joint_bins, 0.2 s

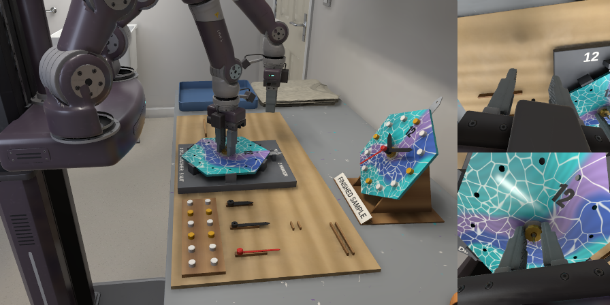R joints -35 29 32 97 0 22 168, 364 22 71, 0 1 -100, 73 -69 0, 24. L joints 0 39 18 80 0 44 -18, 526 192 130, 0 0 -100, -30 -95 0, 51. Torso joints 721. Base. Camera 262 -889 530, 11 88 -46, 99 -12 0

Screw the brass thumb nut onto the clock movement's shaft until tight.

128 128 128 128 128 128 128 1 128 128 128 128 128 128 128 137 128 128 128 128
